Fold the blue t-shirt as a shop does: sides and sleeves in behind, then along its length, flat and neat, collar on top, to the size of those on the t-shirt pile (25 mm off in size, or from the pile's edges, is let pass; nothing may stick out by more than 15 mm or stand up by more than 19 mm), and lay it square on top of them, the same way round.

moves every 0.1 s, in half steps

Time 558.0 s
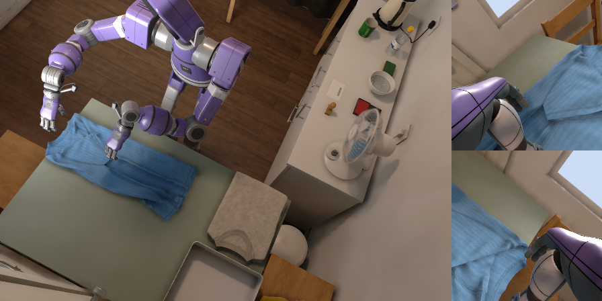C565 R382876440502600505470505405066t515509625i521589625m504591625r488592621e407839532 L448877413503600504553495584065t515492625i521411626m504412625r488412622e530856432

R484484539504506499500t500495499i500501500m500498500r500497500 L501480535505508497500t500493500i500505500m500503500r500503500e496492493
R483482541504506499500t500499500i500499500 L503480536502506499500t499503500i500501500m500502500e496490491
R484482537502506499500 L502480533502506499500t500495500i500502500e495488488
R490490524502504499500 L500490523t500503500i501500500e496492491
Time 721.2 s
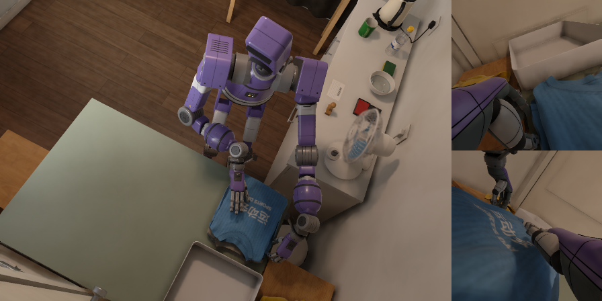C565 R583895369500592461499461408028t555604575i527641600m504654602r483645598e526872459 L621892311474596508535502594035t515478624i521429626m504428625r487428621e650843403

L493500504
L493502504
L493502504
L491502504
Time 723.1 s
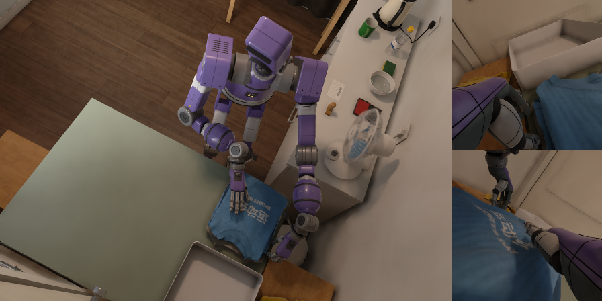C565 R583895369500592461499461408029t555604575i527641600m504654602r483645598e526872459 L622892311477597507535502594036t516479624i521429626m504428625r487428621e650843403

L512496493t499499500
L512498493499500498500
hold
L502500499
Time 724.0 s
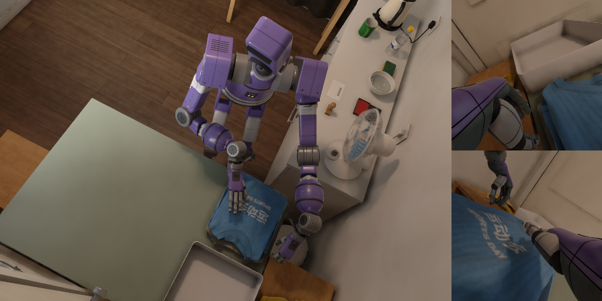C565 R579889369501595468503468405029t555604575i527641600m504654602r483645598e523871456 L624886310481598505536502593038t515480624i521426626m504427625r487426621e651842403

R465440499520490501500 L499456504496506491500m500498500
R457444497520488501500e460472456 L496456507496512491500t500503500i500497500m500497500r500497500
R446444494522486504500e450464454 L491454510496518491500t500502500i500498500r500498500
R439444495524486504500e449460456 L488452513496520491500t500505500i500496500m500496500r500496500
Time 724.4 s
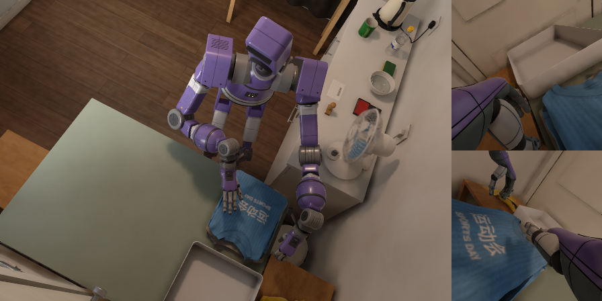C565 R569877369501598482512482402029t555604575i527641600m504654602r483645598e514865448 L623877312489599504546502589044t515482624i521424626m504424625r487423621e653841403

R441446495524486504500 L486452513496522491500t500502500i500498500m500498500r500498500
R443448496522484504500 L488454513496522491500t500505500i500495500m500495500r500495500
R441446495522484504500 L488452513496522491500t500502500i500498500m500498500r500498500
R439446495524484502500 L488452513496522491500t500506500i500494500m500494500r500494500
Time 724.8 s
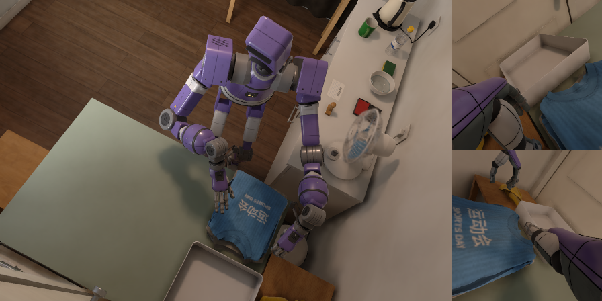C565 R557866368499600499523499403029t555604575i527641600m504654602r483645598e506856440 L621867315496600502559501581052t515487624i521420626m504419625r487419621e655839401

R443450496522486504500 L487454511496520491500m500496500
R466468497514492502500 L492472508497512495500
hold
hold
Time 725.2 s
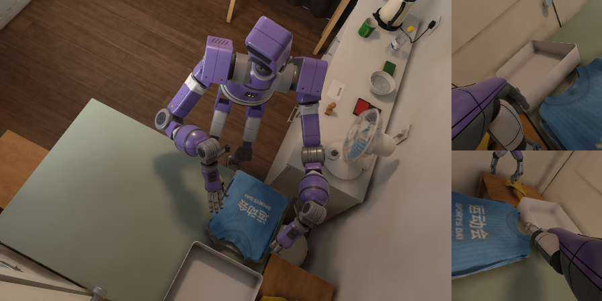C565 R551861368499600507528507404029t555604575i527641600m504654602r483645598e502850435 L620862316499600500565500576060t515491624i521416626m504416625r487415621e655837400

R502500501
hold
hold
R489492518498492499500 L499484510503504497500t500505500i500495500m500495500r500495500
R478482536498486499500 L496468522506506493500t500503500i500498500m500497500r500498500
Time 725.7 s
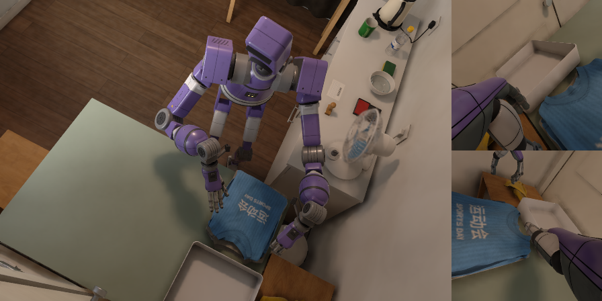C565 R550860369498600507530507405029t555604575i527642600m504654602r483645598e501850436 L620861317500600501566499575062t515491624i521415626m504415625r487414621e655837400

R471474546496484499500 L495458528508508492500t500507500i500493500m500493500r500493500
R471476546498484499500 L493460527510508492500t500503500i500498500m500498500r500498500
R472476544498484499500 L495460526508508492500t500507500i500493500m500493500r500493500
R475478541498486499500 L495464526508508492500t500511500i500489500m500489500r500490500
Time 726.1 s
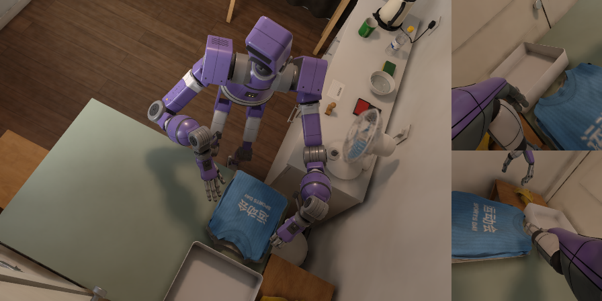C565 R544855379498600504541504409029t555604575i527642599m504654602r483645598e493848443 L619852323506600506570491571073t514497625i521409626m504409625r487409621e655833398

R485486527498490499500 L498478516t501515499i500488500m500484500r500487500
L498490506i500492499
Li500495499r500494500
Lr500496500
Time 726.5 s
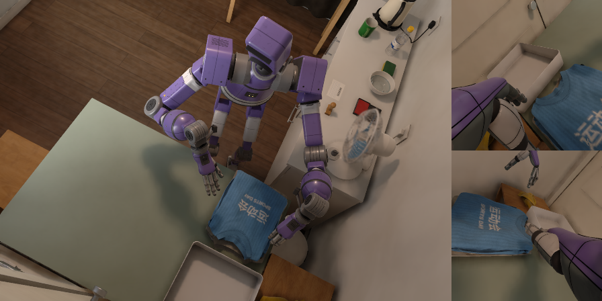C565 R542853382498600503545503411029t555604575i527642599m504654602r483645598e490847446 L619849325508599508571488570096t515511623i521397625m504394625r487396622e655831397

R502504499501500498500
R517526496495492495500
R533550494490482491500
R541564492488476489500
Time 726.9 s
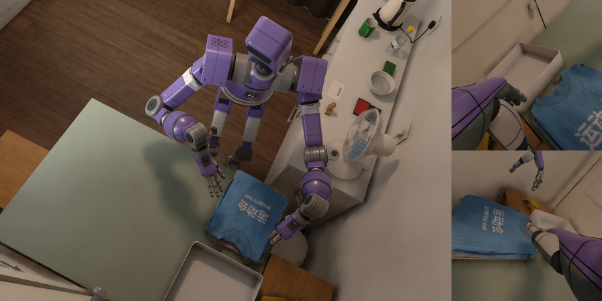C565 R546858381502600500551499414029t555604575i527642599m504654602r483645598e491850449 L619849325508599508571488570096t516512623i521396625m504393625r487393622e655831397

R541564492488476489500
R541564492487478488500
R542566490487478488500
R542564490487478488500
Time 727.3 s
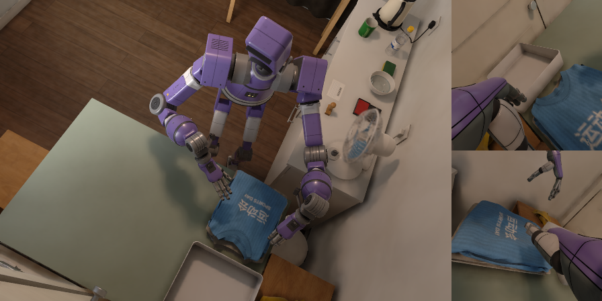C565 R555872379511599492564487424029t555604575i527642599m504654602r483645598e495856456 L619849325508599508571488570096t516512623i521396625m504393625r487393622e655831397

R542564490487476488500
R541562492487476488500
R541566492487476488500
R542564490487478488500
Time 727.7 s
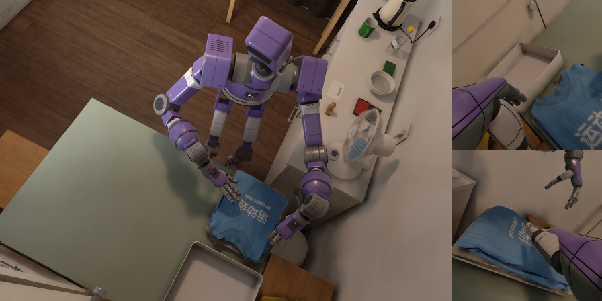C565 R564885377521597486574475438029t555604575i527642599m504654602r483645598e499860460 L619849325508599508571488570096t516512623i521396625m504393625r487393622e655831397

R539564492486478490500
R526556494489486493500
R511548497495494495500
R502544499497500495500
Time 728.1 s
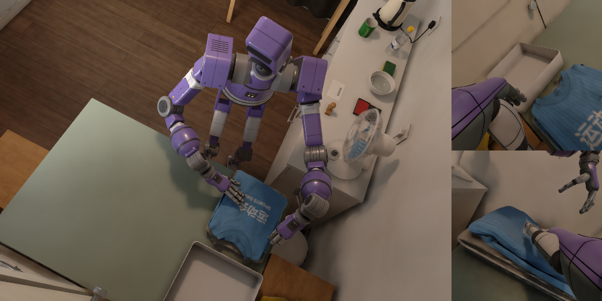C565 R570897375528594482578466448029t555604575i527642599m504654602r483645598e502863460 L619849325508599508571488570096t516512623i521396625m504393625r487393622e655831397

R500540500
R500530500499500498500
R500518500
R500514500i500502497r499500499
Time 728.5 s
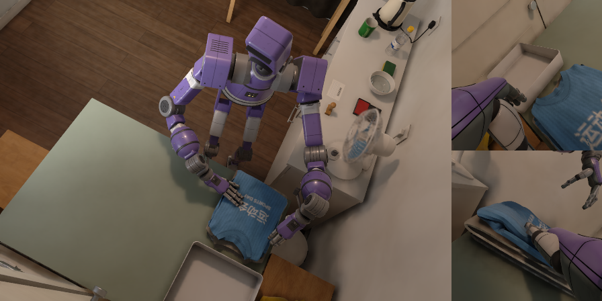C565 R570903375531593480578464448029t555604575i527642599m504654602r483645598e504864461 L619849325508599508571488570096t516512623i521396625m504393625r487393622e655831397

R499514502
R500514500i500502497r499500499
R500514500r499500499
R500512500i501502497r499499499
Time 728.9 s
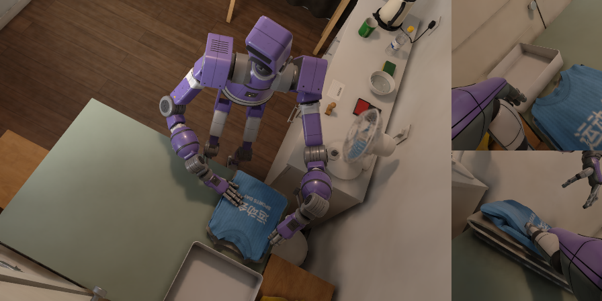C565 R570905375531593479577462449030t555604575i526643598m504654601r483645598e504864462 L619849325508599508571488570096t516512623i521396625m504393625r487393622e655831397

Ri501502496m500499501r499499498
Ri501502496
Rt501500500i501502495m500498501r499499497
Ri501503493
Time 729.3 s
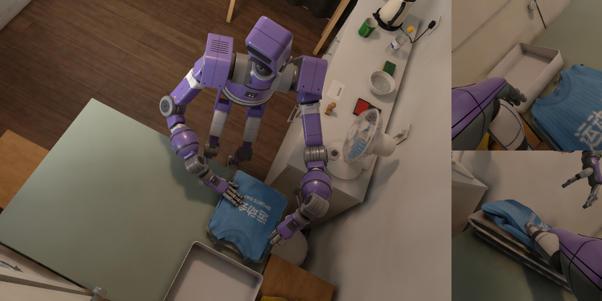C565 R570906375532593479577462449031t555604575i527645596m504655600r482646594e505865462 L619849325508599509571488570096t516512623i521396625m504393625r487393622e655831397

Ri501504492r499498502
Ri501503493m501497503r499499502
Ri501500498m501496504r500498504
Ri500498504m501496505
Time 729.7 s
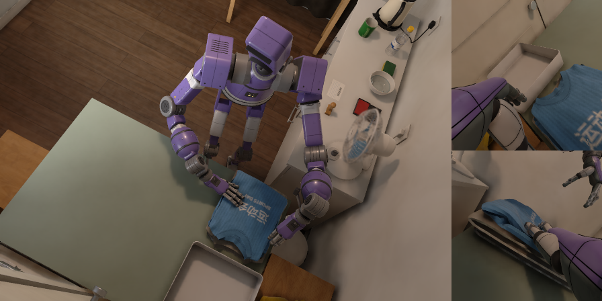C565 R570906375531593480577463449033t556604574i528648588m504655599r482647593e505865462 L619849325508599508571488570096t516512623i521396625m504393625r487393622e655831397

Ri499496507r500496506
Rm501496506
Rt499500500i499498504r500496506
Ri499497504m501495506
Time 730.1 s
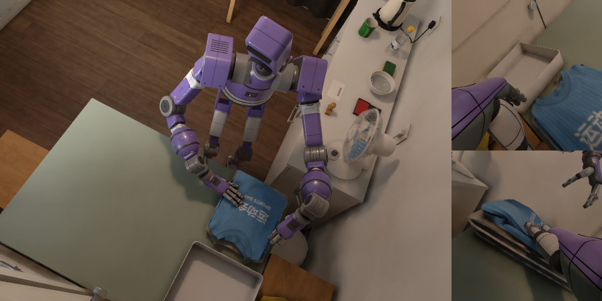C565 R570905375531593479577462449031t556604574i527645594m504654601r482646596e505865462 L619849325508599508571488570096t516512623i521396625m504393625r487393622e655831397

Ri499497504
Ri499497504
Rr500497504
hold
Ri499498503
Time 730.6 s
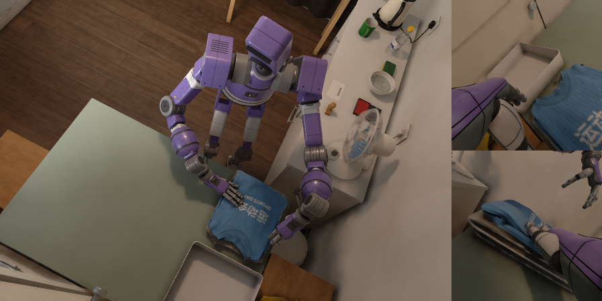C565 R570905375532592479577462449030t555604574i527644597m504653602r482645597e505865462 L619849325508599508571488570096t516512623i521396625m504393625r487393622e655831397

Rr500496504
R499492502i499497503
R502470501
R504454499t501500500i499498501
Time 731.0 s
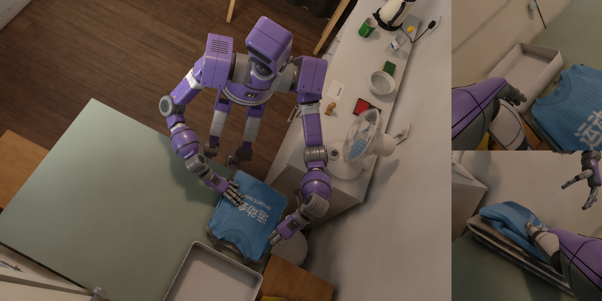C565 R571903376531593480577463449027t555604574i526641599m505651605r482643600e504864462 L619849325508599509571488570096t516512623i521396625m504393625r487393622e655831397

R506446500i500501499m501500500
R527460501500502500500i501502497m499503497r500502498
R555482502500504500500i501502498m499503496r500503497
R576496503501504498500 L500502500
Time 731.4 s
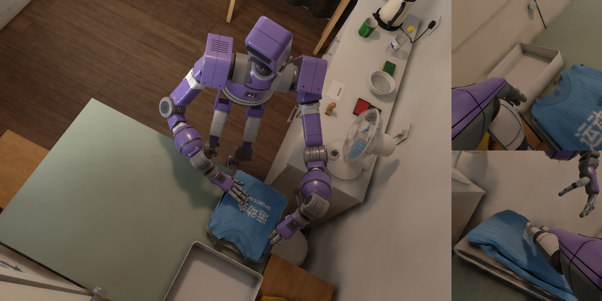C565 R576895376530593480577464447028t556604574i527643597m505652603r482643599e506865460 L618849325508599508571488570096t516512623i521396625m504393625r487393622e655831397

R580498504499504498500e561530497
R578500504498504499500m500501499
R580502504498506499500
R580500504499506498500
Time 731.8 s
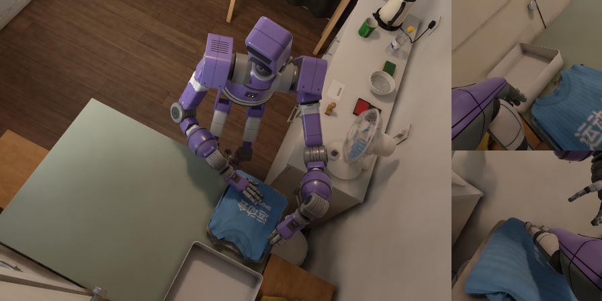C565 R593895376530593478575463445029t556604574i527643597m504653602r482644598e519870459 L618849325508599508571488570096t516512623i521396625m504393625r487393622e655831397

R577500506499504498500
R576500503499504498500e555510494
R576502503498504499500e541504484
R555512502499504498500e515498483
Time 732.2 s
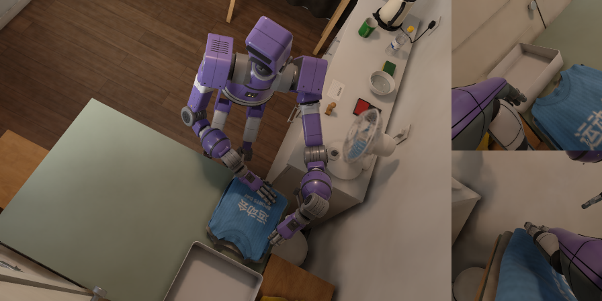C565 R609895377531592476572461443029t556604574i527643597m504653602r482644598e530873457 L619849325508599508571488570096t516512623i521396625m504393625r487393622e655831397

R526528503497502497500e496496493
R504538501497500495500e489498501
R498542499497500495500
R500534500
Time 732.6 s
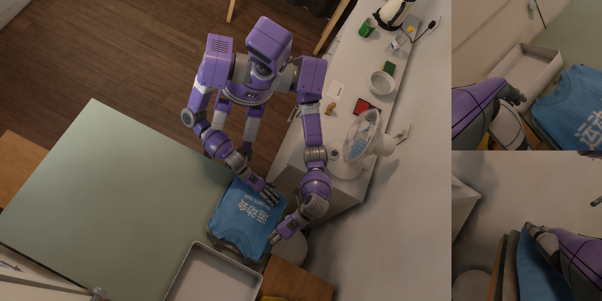C565 R612902377533591474571458443029t556604574i527643597m504653602r482645598e529872457 L618849325508599509571488570096t516512623i521396625m504393625r487393622e655831397

R500522500498500499500
R500516500
R500516500500500500500
R500516500
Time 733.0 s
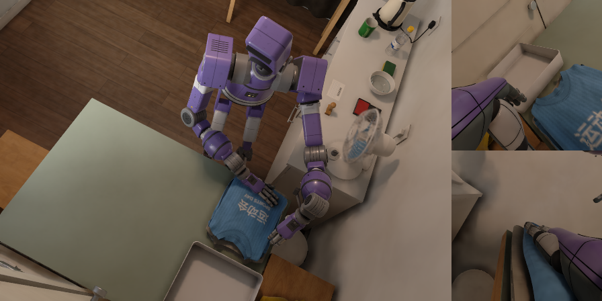C565 R613905377534590473570457443030t556604574i527644596m504654601r482646596e529872457 L618849325508599508571488570096t516512623i521396625m504393625r487393622e655831397

R500516500500500500500m500499501
Rm500499502
Ri500499501r500497504
Rt499500500r500496505
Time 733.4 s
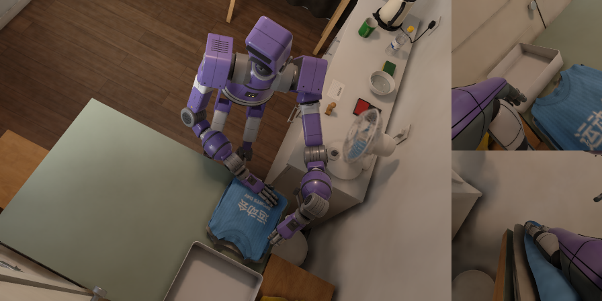C565 R613906377534590472570456444030t556604574i527644596m504654601r483647594e529872457 L618849325508599508571488570096t516512623i521396625m504393625r487393622e655831397

Rm500498502r500495505
Rr500495506
R499508502r499495506
Rr499495506
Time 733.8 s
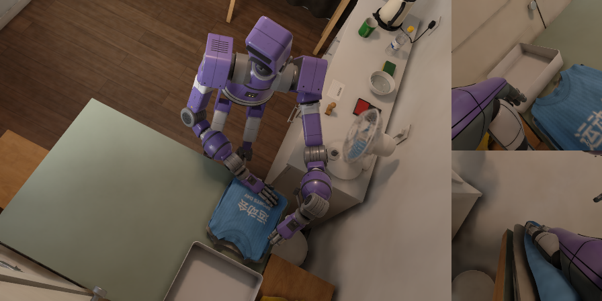C565 R613906377534590472570456444030t555604574i527644596m504654602r483647595e529872457 L619849325508599508571488570096t516512623i521396625m504393625r487393622e655831397

Ri500498502r499494506
Rm500498502r500494506
Rr500494506
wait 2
Rt501500500i501499501r500494506
hold
